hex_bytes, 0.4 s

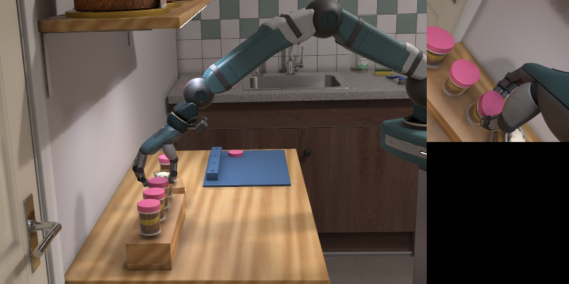R -154 495 1484, 0 100 0, -99 0 -17, 47, tips 15 16 124, 21 78 125, 4 77 125. Base. Camera 643, -1 26 96, 100 3 0

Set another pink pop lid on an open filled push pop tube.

8017FD8068008008008517FD78B80C8028578097FF829808800800800
